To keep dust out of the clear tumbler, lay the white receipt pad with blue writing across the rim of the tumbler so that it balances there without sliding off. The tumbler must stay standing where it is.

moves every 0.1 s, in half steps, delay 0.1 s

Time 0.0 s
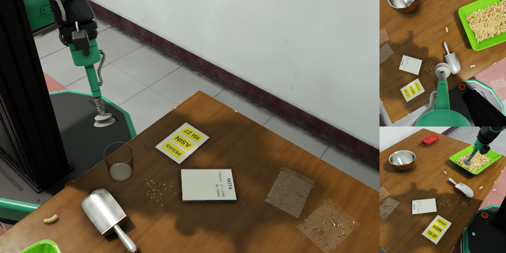C545 R463630379522592466409507460040e427499436

hold
R512508505502500500500
R533520509504500498500
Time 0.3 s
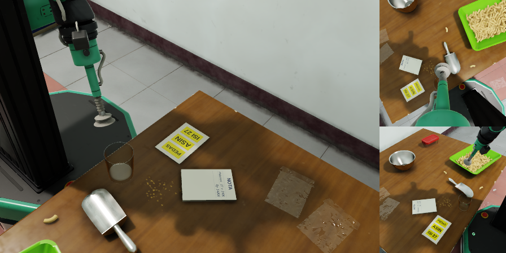C545 R463630379522592466409507460040e427499436

R558536518508500493500
R574548524509502491500
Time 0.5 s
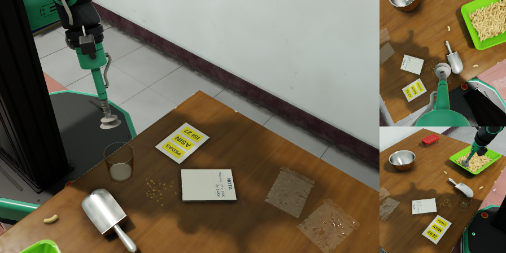C545 R467633380523592468409509460040e429500435

R584558528510502493500
R587564529510502493500
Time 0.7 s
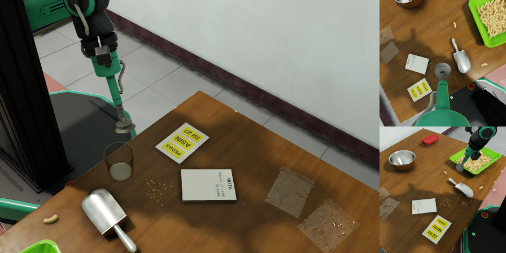C545 R476638383525592471409513462040e433504432

R585566530510500493500
R581568530510500493500
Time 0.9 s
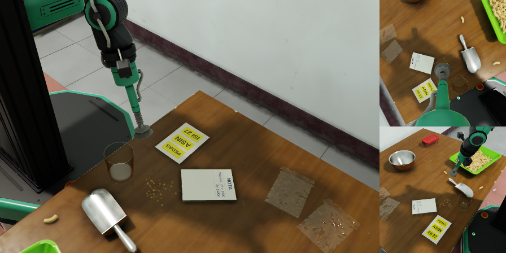C545 R485645386527593475409516463040e440510430

R578570528508502493500
R576574526506504494500
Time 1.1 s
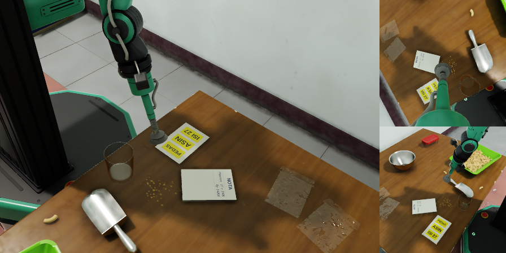C545 R493653389529593478409519463040e447516428

R574574522506502496500
R572578523506502496500
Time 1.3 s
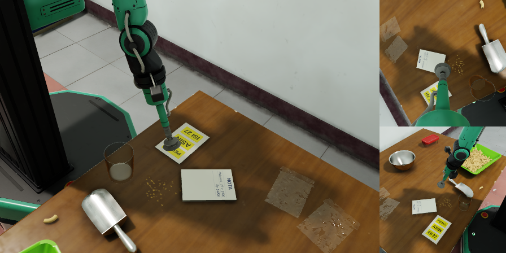C545 R501661392530593479409521465040e452524428

R567582517504502498500
R565584515502502498500
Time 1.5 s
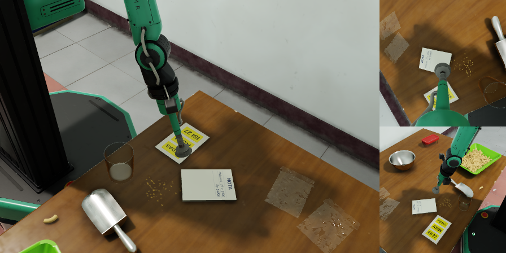C545 R509669394530593481409523466040e459531427

R557582510502504498500
R551578506
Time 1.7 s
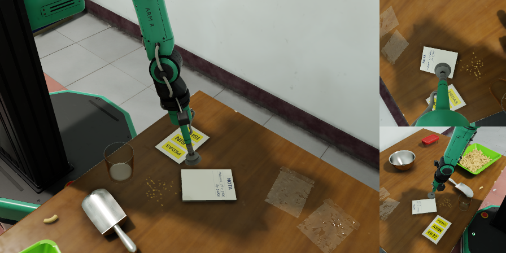C545 R515678396530594482408523467040e464541427

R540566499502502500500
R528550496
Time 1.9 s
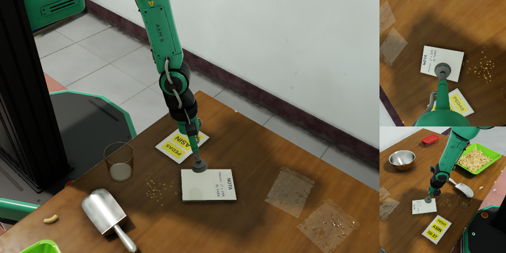C545 R520686396530594482408523469040e468550427

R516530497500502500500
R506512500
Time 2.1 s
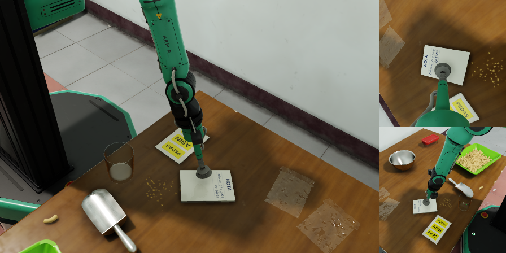C545 R523691396529594483408523469040e471555426

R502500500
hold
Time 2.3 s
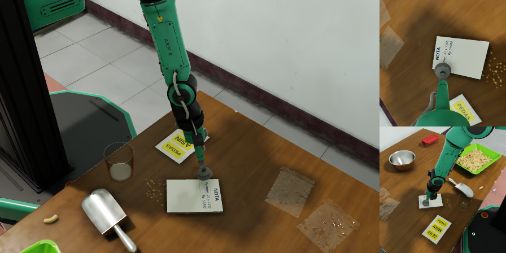C545 R523692396529594482407523470040e471557427

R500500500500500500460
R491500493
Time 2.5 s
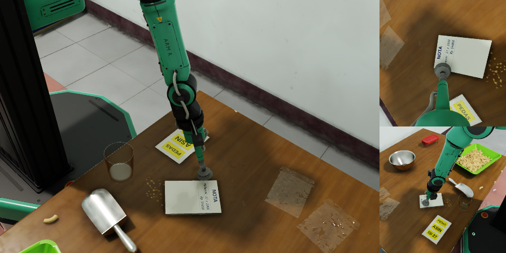C545 R523692396529594482408523470040e471557427

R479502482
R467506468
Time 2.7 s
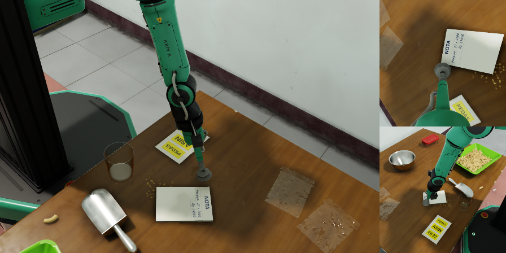C545 R522692395529594482407523470000e471557426

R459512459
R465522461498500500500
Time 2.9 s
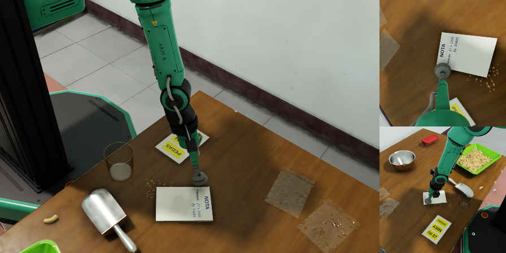C545 R519693391529594482408523470000e471557423

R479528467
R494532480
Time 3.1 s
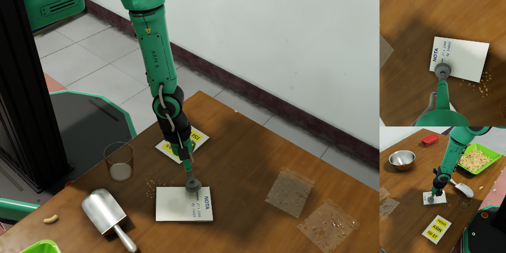C545 R515696387529594482407523470000e469559419

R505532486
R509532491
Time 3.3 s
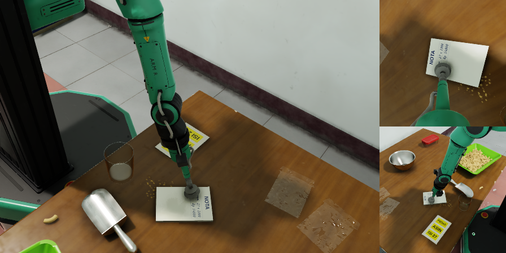C545 R515699385529594481408523470000e469562418

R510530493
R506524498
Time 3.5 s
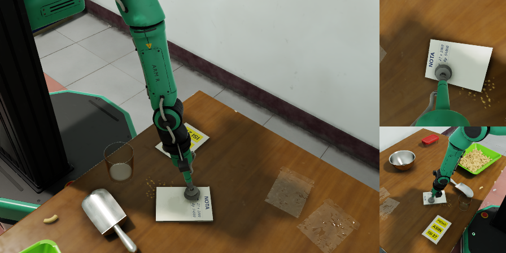C545 R516702384529594481408523469000e470565417

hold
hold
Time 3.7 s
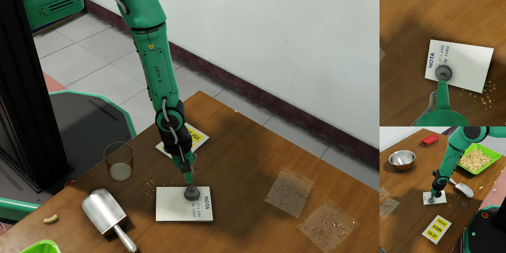C545 R516702384528594481407521469000e471567417

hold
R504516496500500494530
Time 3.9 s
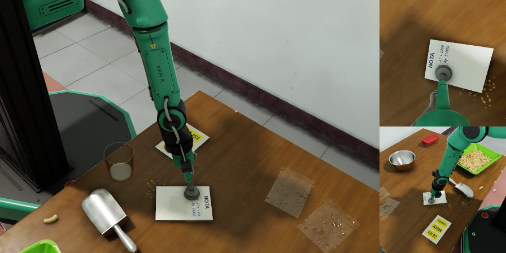C545 R516702384526595481407520469000e471566417

R504514494
R504510494
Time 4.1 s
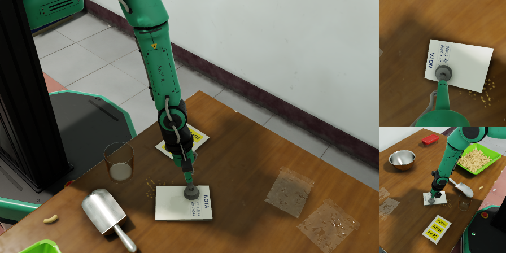C545 R516702385526595481407519469000e472566417

R503502492
R502488494
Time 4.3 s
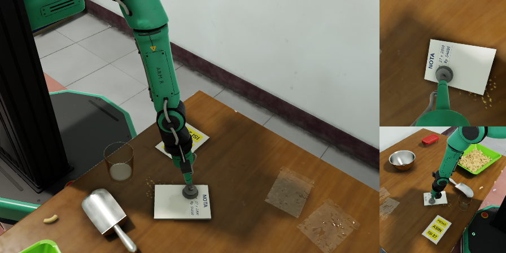C545 R516704385527595482407521469040e471567417

R496476496500502496500
R488466497502504496500
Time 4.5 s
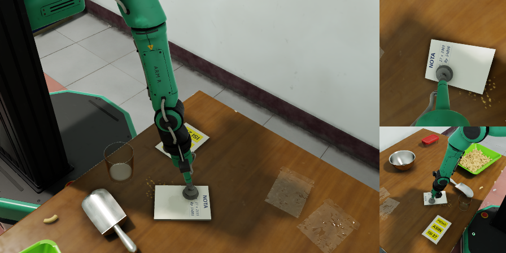C545 R516702385528594482407522469040e470566417

R477458492502506498500
R469456486502508498500
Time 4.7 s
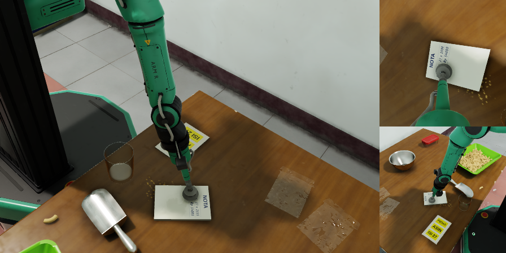C545 R514698384529594482407523471040e469563416

R465466483500508498500
R467480485500508500500
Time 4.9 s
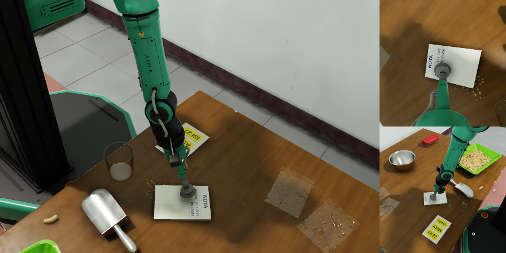C545 R511694382529594481406524474040e467558415

R479490490500506500500
hold
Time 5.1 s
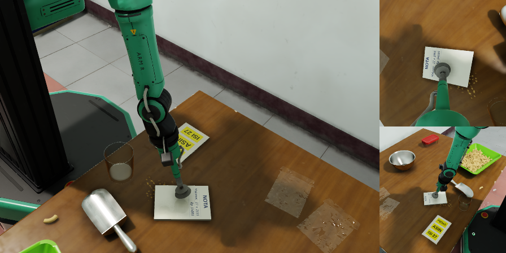C545 R507693380529594481406524477040e465556414

hold
hold
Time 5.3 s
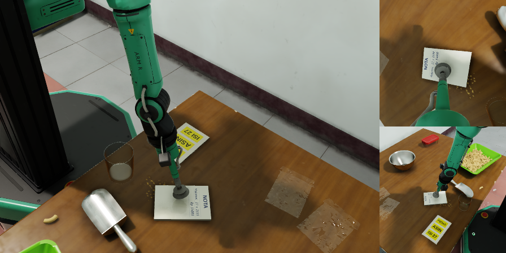C545 R507692380529594480406524477040e464555414

hold
hold
R500498502
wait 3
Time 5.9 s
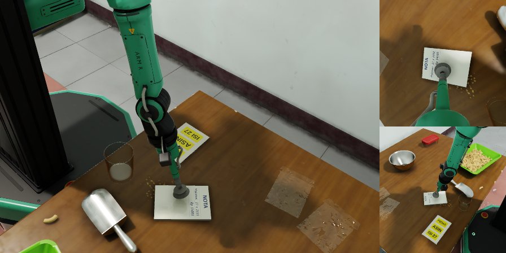C545 R507692380529594480406524477040e464555414

R502518502500500500460
R504538500
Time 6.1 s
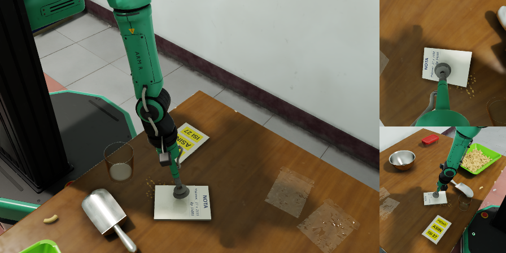C545 R507692380529594480406524477040e464555414

R506546498500500502500
R510538493
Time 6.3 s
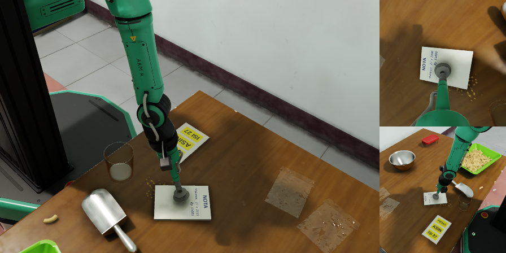C545 R508697380528594481406524477000e465559414

R510532493
R506528496
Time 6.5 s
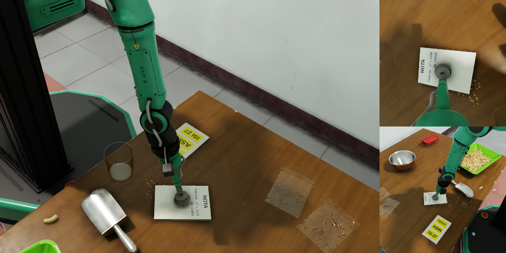C545 R509701379528594481406524477000e466563413

R502520500
hold
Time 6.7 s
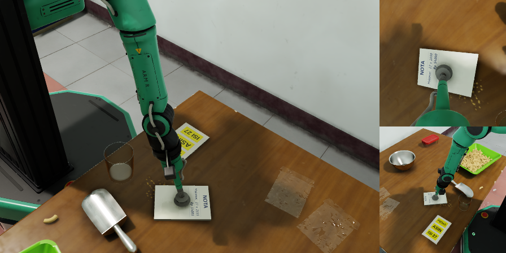C545 R510702379528594481405523477000e467565413

hold
hold
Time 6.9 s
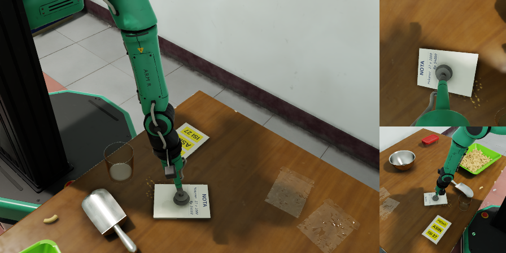C545 R509702380526595481405522478000e468565413

R505496488
R507474485495500492500
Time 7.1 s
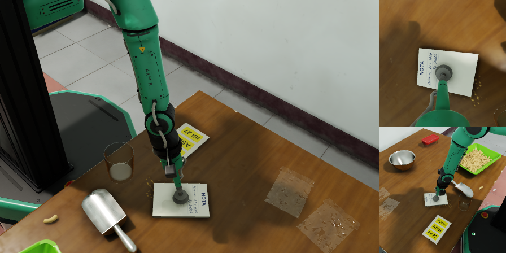C545 R508703382525595482405521478000e468565413

R524442470493502485500
R505424488495504484500
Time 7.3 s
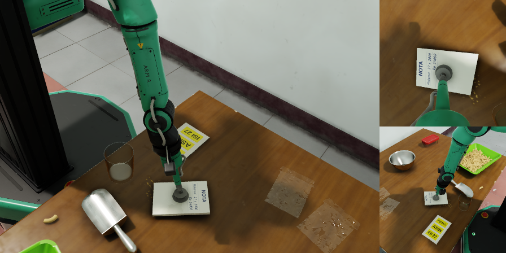C545 R509699380527594481405523478000e468563413

R496410498497504484500
R487410509499504486500
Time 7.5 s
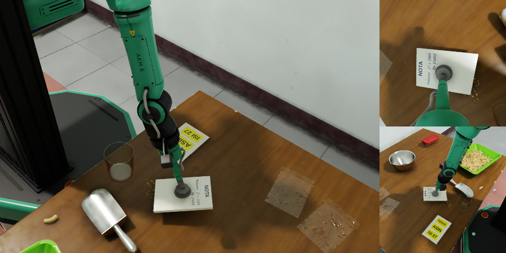C545 R509690379532592479406528479000e465557414

R485414509499504486500
R483424511499506484500
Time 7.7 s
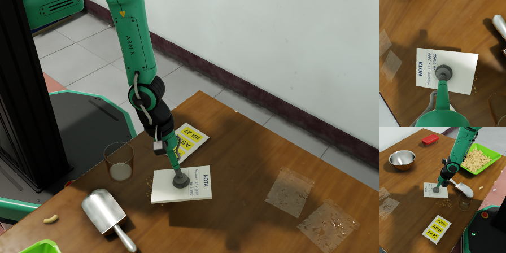C545 R508680380536591478407532480000e462548415

R483442511499504486500
R485458509499504490500
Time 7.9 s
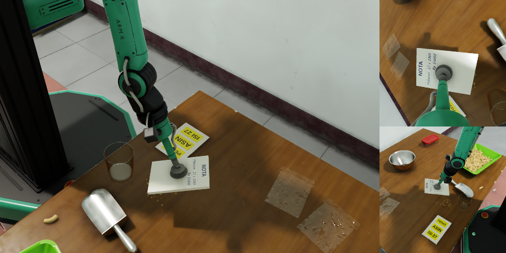C545 R505673381541588477409537482000e458540416

R490476505500502494500
hold
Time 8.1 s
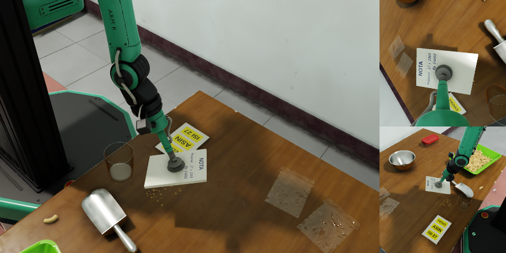C545 R504669382543587477410540483000e456536417

R502502500498500498500
hold
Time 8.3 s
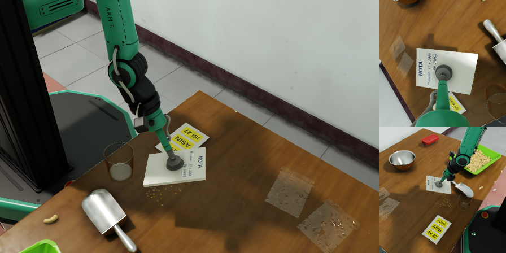C545 R504668382543587477410540483000e455535417

hold
R485500509500500502500
